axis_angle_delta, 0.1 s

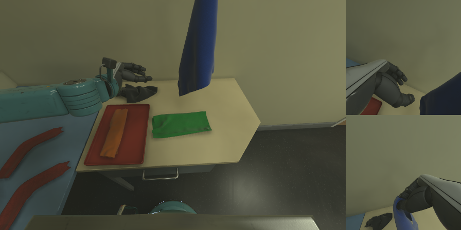R 574 -93 1371, 21 73 -65, 91 -39 -14, 0, tips 15 41 125, 22 50 125, 5 45 124. L 531 98 1101, 48 -77 -41, -85 -53 1, 36, tips 15 -21 125, 21 -73 125, 4 -73 125. Base. Head 0 52. Camera 142 0 1360, 62 0 -78, 0 -100 0

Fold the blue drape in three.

right position: 0.5 0.6 0.0; rotation: -0.82 -0.37 -0.44 6.7; gripper: 0.0; thumb: 0.3 2.8 -1.3; index: -0.4 -1.9 -0.9; middle: 0.0 -0.7 -0.4
left position: 0.0 0.0 0.0; gripper: 3.7; thumb: 0.0 0.0 0.0; index: 0.0 -0.1 0.0; middle: 0.0 -0.1 0.0
base: 0.0 0.0 0.0
head: 0.0 -0.1
